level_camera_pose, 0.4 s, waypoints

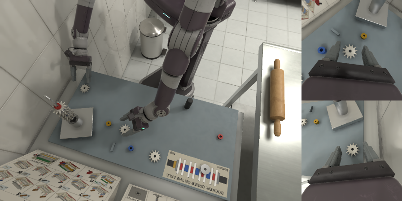R -354 772 481, -8 67 -74, -99 0 11, 67. L -116 786 234, -73 66 -17, -23 0 97, 67. Base. Camera 849, 1 91 42, 100 -1 0
R412693370492567426401500511067 L471697309427566483477500597067 B500500500

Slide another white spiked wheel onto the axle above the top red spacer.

L470703308427567482476500597067
